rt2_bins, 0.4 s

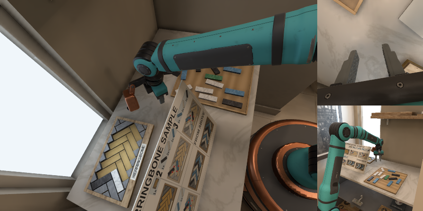R 774 -129 74, 0 1 -100, -62 79 0, 43. Base. Camera 623 198 649, 22 -43 -88, -97 -21 -14

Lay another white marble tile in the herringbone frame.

0 79 84 125 128 129 116 174 128 128 128
